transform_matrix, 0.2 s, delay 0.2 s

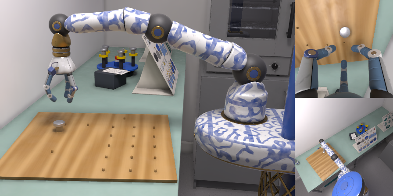R 697 61 123, 1 1 -100, 86 -51 0, 47, tips 0 -32 147, 27 15 147, -28 16 146. Base. Camera 257 1227 530, 11 -94 -32, -99 -13 2
matrix: 0.508 0.861 0.009 0.697 0.861 -0.508 0.007 0.061 0.011 0.004 -1.000 0.123; gripper: 0.047; thumb: 0.000 -0.032 0.147; index: 0.027 0.015 0.147; middle: -0.028 0.016 0.146
base: 0.000 0.000 0.000

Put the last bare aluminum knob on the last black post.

matrix: 0.508 0.861 0.009 0.697 0.861 -0.508 0.008 0.061 0.011 0.004 -1.000 0.123; thumb: 0.000 -0.031 0.146
base: 0.000 0.036 0.000
